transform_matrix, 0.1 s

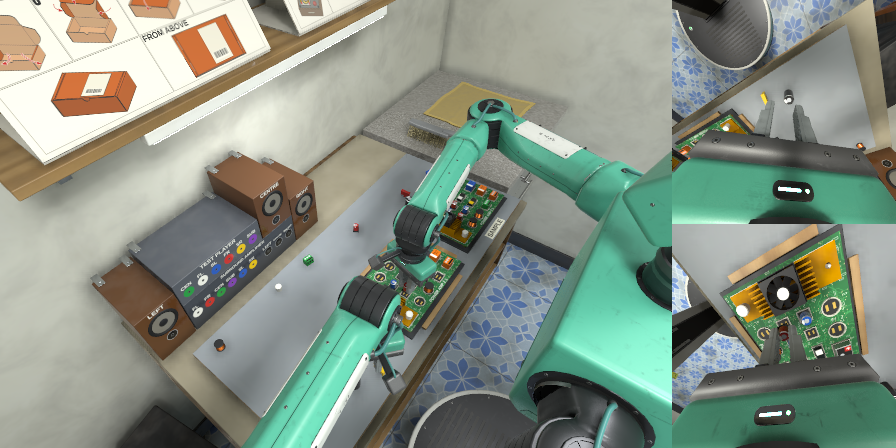R 424 -37 76, 0 0 -100, 97 -26 0, 14. L 362 218 168, 0 0 -100, 66 75 0, 29. Base. Camera 199 467 867, 45 -52 -73, -78 -62 -4
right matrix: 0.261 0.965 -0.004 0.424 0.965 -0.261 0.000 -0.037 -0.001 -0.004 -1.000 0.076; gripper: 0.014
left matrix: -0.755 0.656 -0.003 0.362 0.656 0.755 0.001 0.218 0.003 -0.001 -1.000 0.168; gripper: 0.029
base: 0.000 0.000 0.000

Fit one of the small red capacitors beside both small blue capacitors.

right matrix: 0.259 0.966 -0.002 0.424 0.966 -0.259 0.002 -0.036 0.001 -0.002 -1.000 0.069; gripper: 0.000
left matrix: -0.755 0.656 -0.002 0.362 0.656 0.755 0.001 0.218 0.003 -0.001 -1.000 0.167
